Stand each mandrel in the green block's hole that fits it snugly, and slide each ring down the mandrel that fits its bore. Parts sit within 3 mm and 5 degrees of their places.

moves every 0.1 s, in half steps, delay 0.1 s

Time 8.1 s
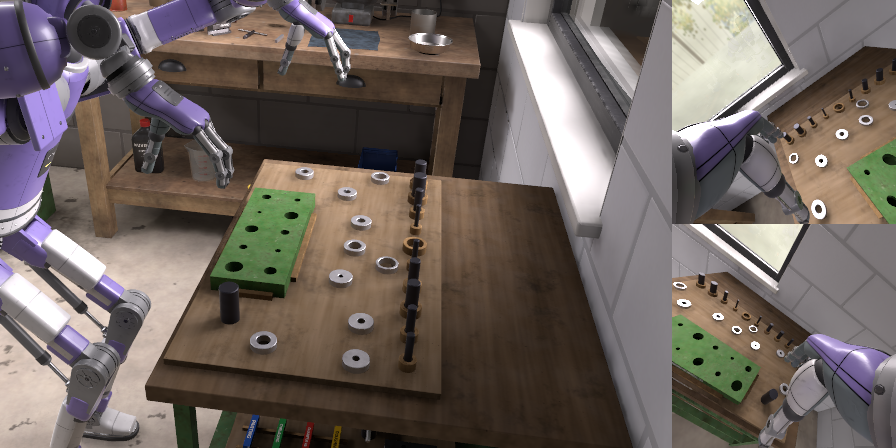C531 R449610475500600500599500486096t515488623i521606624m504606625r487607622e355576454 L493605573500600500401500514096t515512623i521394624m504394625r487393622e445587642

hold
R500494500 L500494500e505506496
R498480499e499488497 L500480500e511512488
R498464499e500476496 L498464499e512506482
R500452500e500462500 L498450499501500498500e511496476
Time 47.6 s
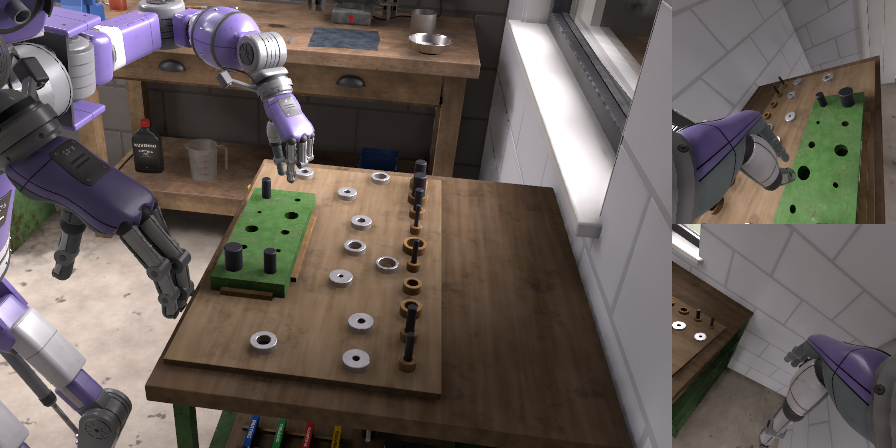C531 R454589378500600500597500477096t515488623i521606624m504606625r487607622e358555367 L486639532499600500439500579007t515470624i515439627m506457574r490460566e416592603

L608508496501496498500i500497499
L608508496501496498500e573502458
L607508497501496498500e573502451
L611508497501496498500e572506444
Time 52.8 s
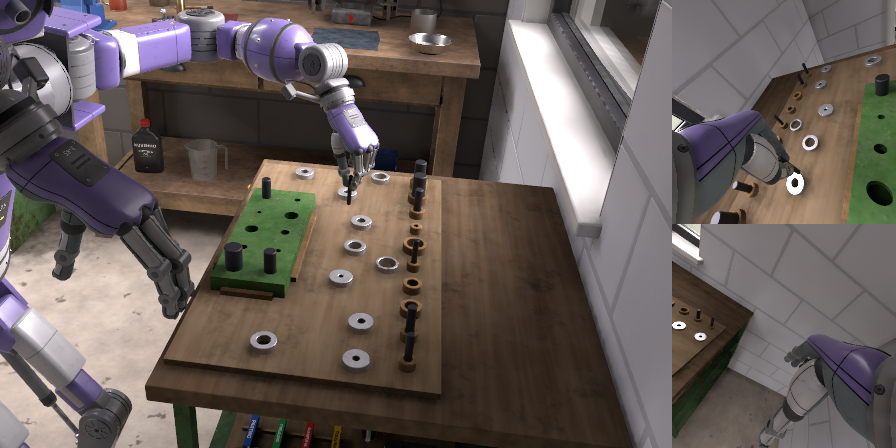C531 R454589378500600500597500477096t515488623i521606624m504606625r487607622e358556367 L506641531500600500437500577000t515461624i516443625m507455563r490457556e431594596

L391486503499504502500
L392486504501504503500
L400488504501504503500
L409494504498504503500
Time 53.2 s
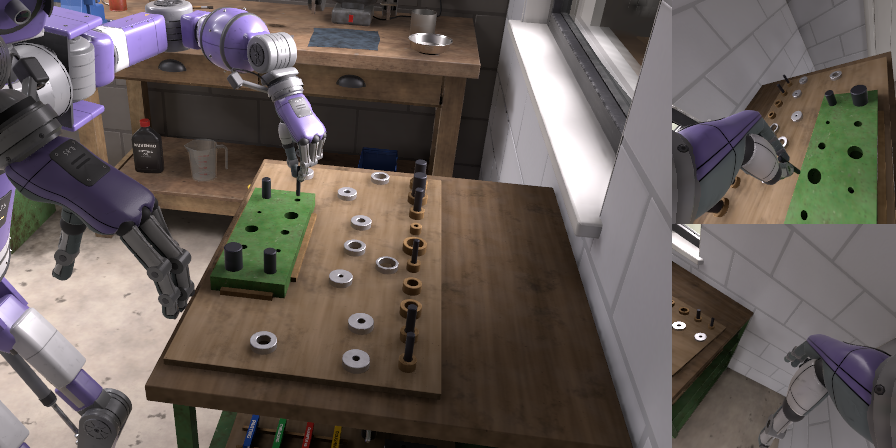C531 R454589378500600500597500477096t515488623i521606624m504606625r487607622e358556367 L486638532501600500438500579000t515461624i516443625m507455563r490457556e418592602

L435500503498504503500
L458504502
L482504499
hold
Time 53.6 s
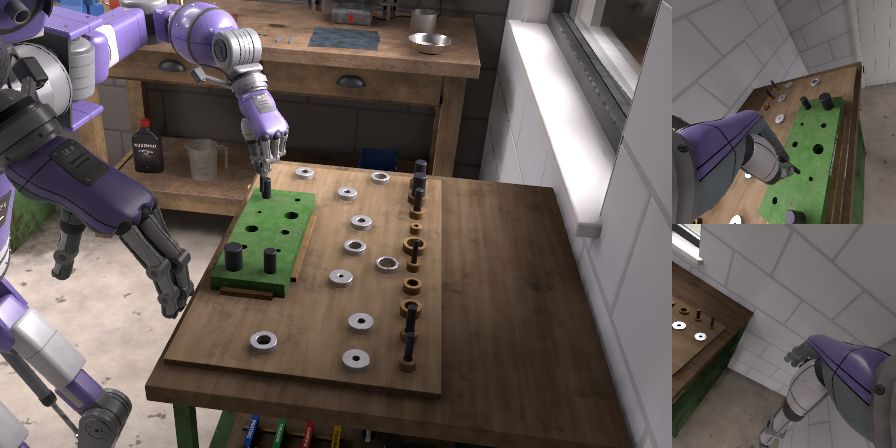C531 R454589378500600500597500477096t515488623i521606624m504606625r487607622e358556367 L471638532499600500440500580000t515461624i516443625m507455563r490457556e406591606

L500500500
hold
hold
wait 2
L499522502497500496500
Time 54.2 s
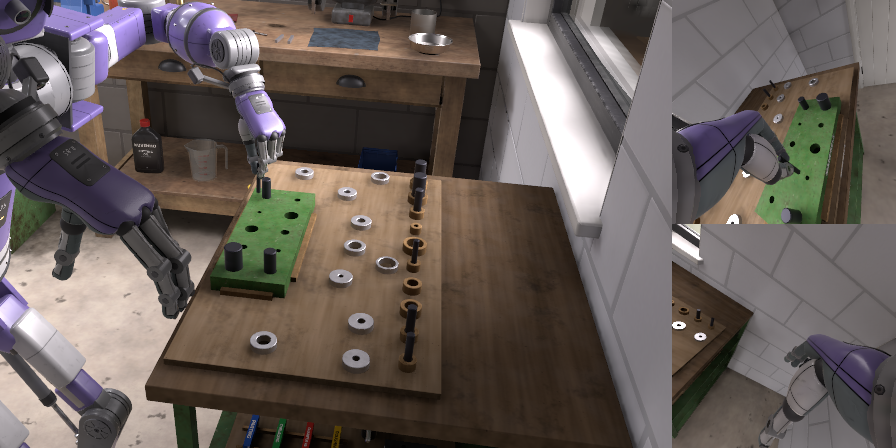C531 R454589378500600500597500477096t515488623i521606624m504606625r487607622e358556367 L470638532499600500440499580000t515461624i516443625m507455563r490457556e406591606

L496542503497500494500e484506505
L496548503
L499538502497500496500t502490496
L500528500
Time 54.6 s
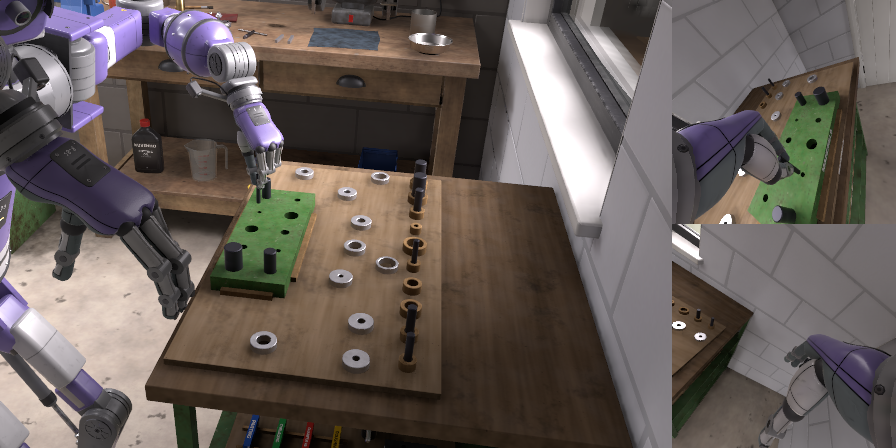C531 R454589378500600500597500477096t515488623i521606624m504606625r487607622e358556367 L470645533502600498440502580000t515461624i516443625m507455563r490457556e404591606

L500520500
L500510500
hold
hold
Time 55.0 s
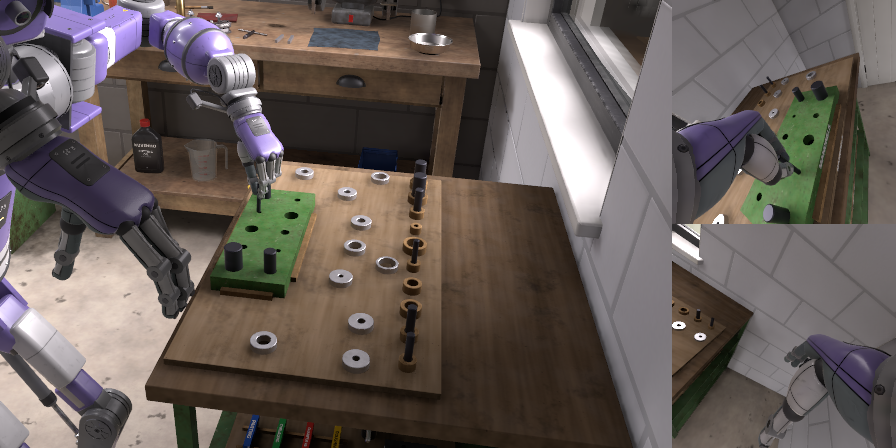C531 R454589378500600500597500477096t515488623i521606624m504606625r487607622e358556367 L470649533503600497440504580000t516460623i516443625m507455563r490457556e404591606

hold
L500496500
L500486500
L500472500501500503500
L501460498504500505500
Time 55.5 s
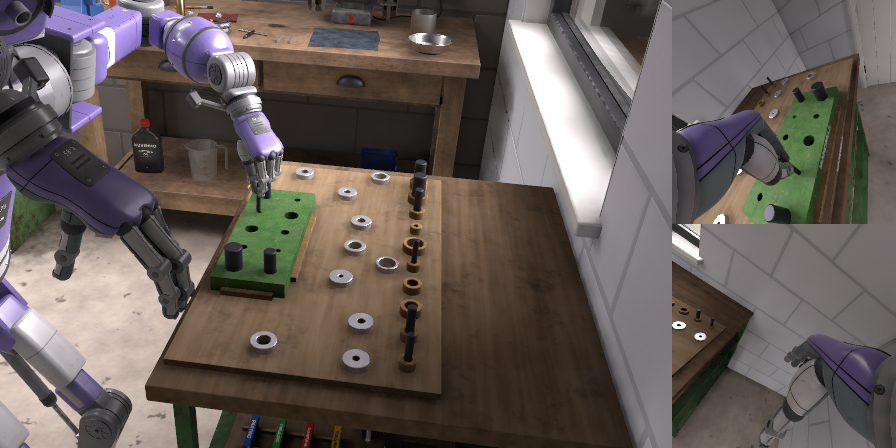C531 R454589378500600500597500477096t515488623i521606624m504606625r487607622e358556367 L470648533503600497440504580000t516460623i516443625m507455563r490457556e404591606

L504456497504500505500
L503460499503500504500
L500474500501500503500
hold
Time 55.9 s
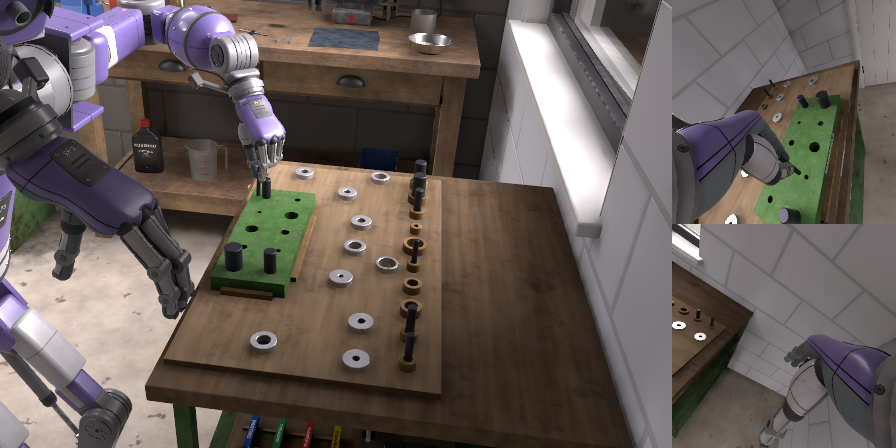C531 R454589378500600500597500477096t515488623i521606624m504606625r487607622e358556367 L470639533500600500440500580000t516460623i516443625m507455563r490457556e405591606

hold
hold
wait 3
L500516500497500496500
L499532502495500493500
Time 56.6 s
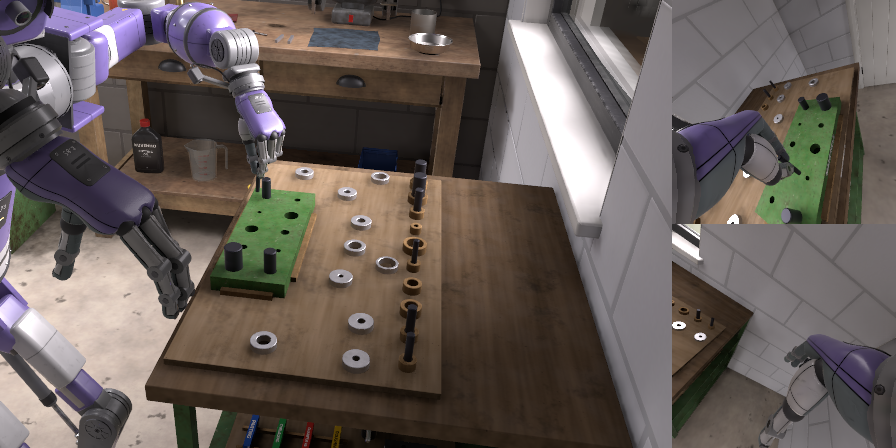C531 R454589378500600500597500477096t515488623i521606624m504606625r487607622e358556367 L470638532500600499440500580000t516460623i516443625m507455563r490457556e405591606

L498540503491500491500
L498538503491500491500t501491498i502510497
L499530502495500493500
L500522500
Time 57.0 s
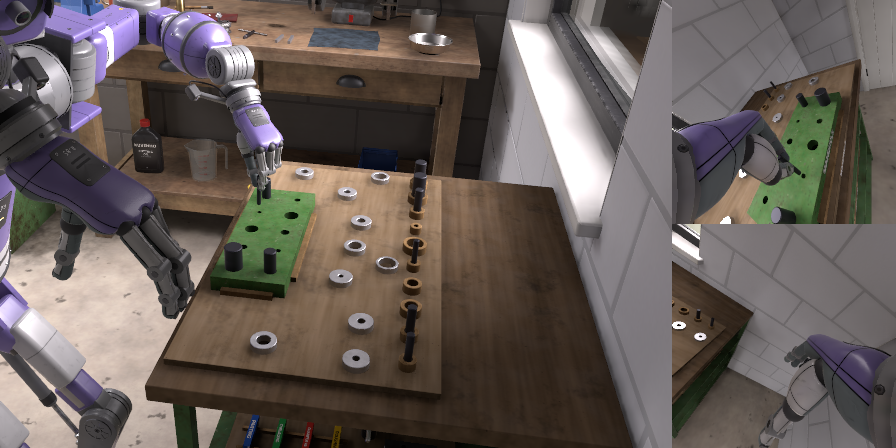C531 R454589378500600500597500477096t515488623i521606624m504606625r487607622e358556367 L470646533505600495441507580000t516461624i516443625m507455563r490457556e402591606

L500516500
L500512500
L500508500
hold
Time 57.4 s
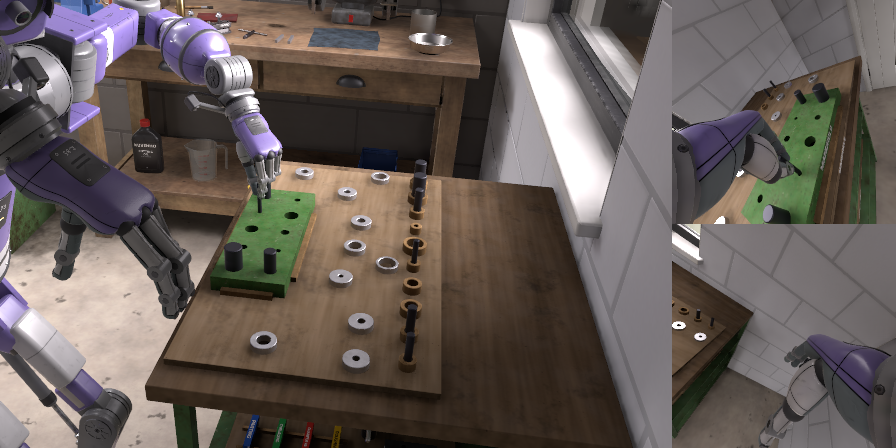C531 R454589378500600500597500477096t515488623i521606624m504606625r487607622e358556367 L470649533507600494441509580000t516461624i517443625m507455563r490457556e401591606

hold
L500496500
L500486500
L500470500504500505500t501492497i501508497
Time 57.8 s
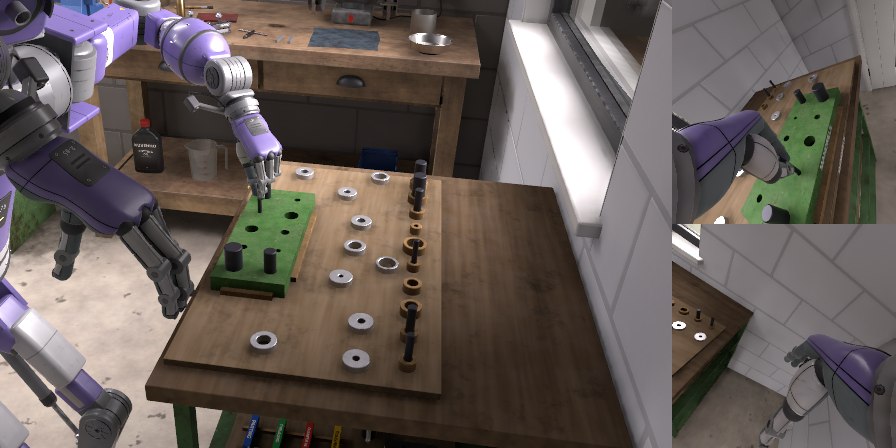C531 R454589378500600500597500477096t515488623i521606624m504606625r487607622e358556367 L470649533507600494441509580000t516461624i517443625m507455563r490457556e401591606

L501460498507500508500t501496498i500505498
L502454497508500511500t501497499i500503499m500500502r500501501
L504458497509500509500r500501502
L503474499506500506500m500500503
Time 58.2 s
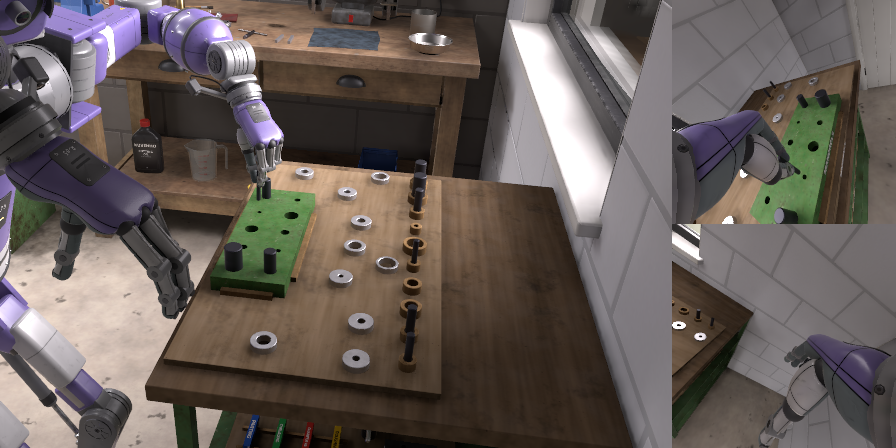C531 R454589378500600500597500477096t515488623i521606624m504606625r487607622e358556367 L470641532502600498440503580000t516462624i516443625m507455563r490457556e404591606

Lt500495499r500501502
Li500504499
hold
hold
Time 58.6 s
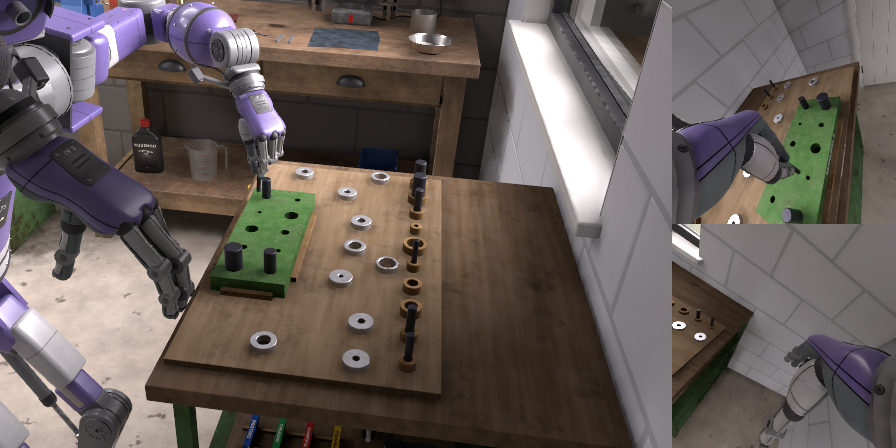C531 R454589378500600500597500477096t515488623i521606624m504606625r487607622e358556367 L470638533499600500440499580000t516461624i516442625m507455566r490458559e406591606

hold
hold
L498516499499500497500
L498532499497500494500
L499540502495500493500e484506505
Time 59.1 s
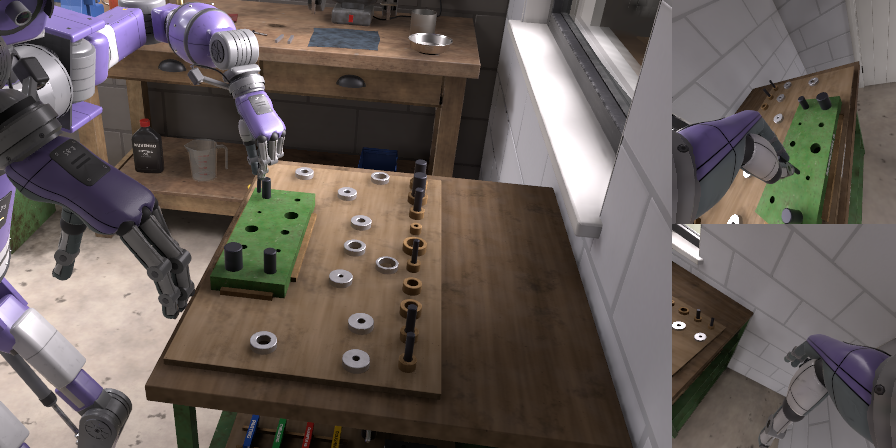C531 R454589378500600500597500477096t515488623i521606624m504606625r487607622e358556367 L470641532500600500440500580000t515461624i516442625m507455566r490458559e405591606

L499540502495500493500
L499530502
L497522501
L500516500
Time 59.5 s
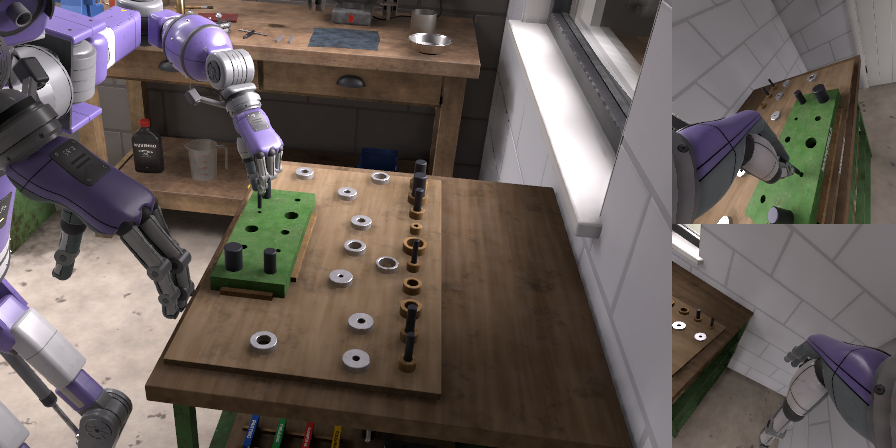C531 R454589378500600500597500477096t515488623i521606624m504606625r487607622e358556367 L470648532504600497441505580000t515461624i516442625m507455566r490458559e403591606

L500514500
L500508500
hold
hold
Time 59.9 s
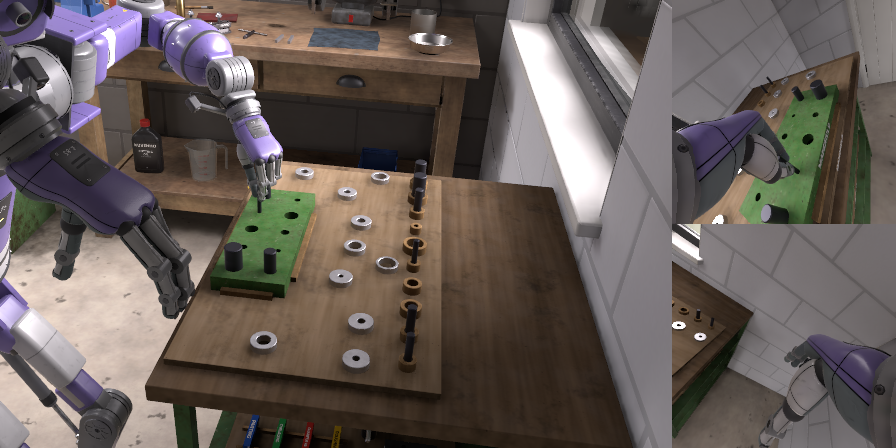C531 R454589378500600500597500477096t515488623i521606624m504606625r487607622e358556367 L470650532504600497440505580000t515461624i516442625m507455566r490458559e403591606

L500514500t500497499
L500528500t500499500i500501500
L500524500t500501500i500499500
L500510500t500501500i500498500
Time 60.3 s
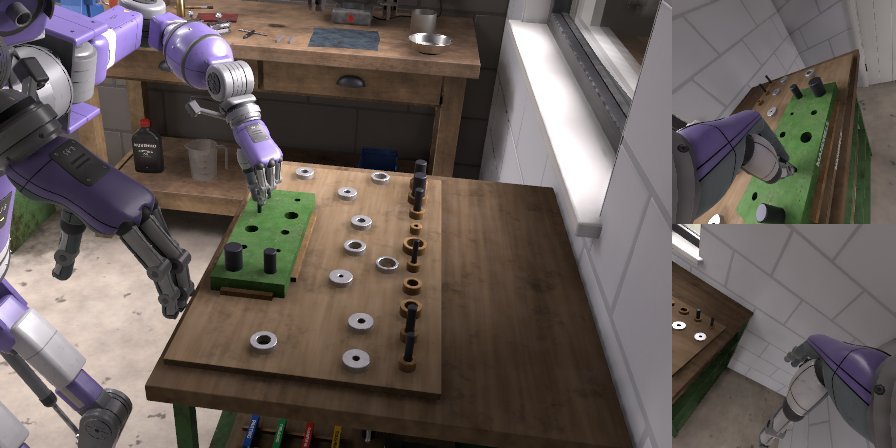C531 R454589378500600500597500477096t515488623i521606624m504606625r487607622e358556367 L470653532504600497440505580000t515462625i516442625m507455566r490458559e404592606

L500502500t500502500i500498500
Lt500503500i499497500
Lt500507500i499495500m500500501r500500501
Li499497500m500502504r500501504
